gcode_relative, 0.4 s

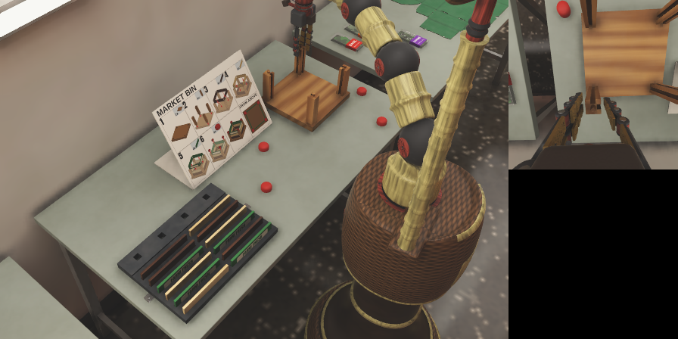R 650 -524 964, 0 -1 -100, 15 99 -1, 44. Base. Camera -118 1140 2306, 34 -57 -75, -86 -50 0

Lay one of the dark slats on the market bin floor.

G91 G1 X-1.1 Y11.9 Z59.5 A-0.1 B-0.1 C1.0 S24.1
